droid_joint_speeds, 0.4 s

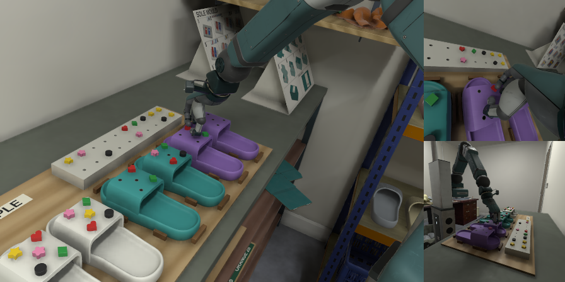R joints 103 53 85 11 13, -71 -640 74, 16 5 -99, -41 -91 -11, 12, tips 17 27 106, 19 63 101, 7 44 74. Torso joints 706. Base. Camera 496 -75 518, -66 -57 -50, -71 68 16

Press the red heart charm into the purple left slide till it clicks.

[-0.02, -0.22, 0.22, -0.22, 0.03, 0.86, 0.000, 0.000, 0.000, -0.001, 0.005, 0.007, 0.000, 0.000, 0.000, -0.002, 0.000, 0.000, 0.000]
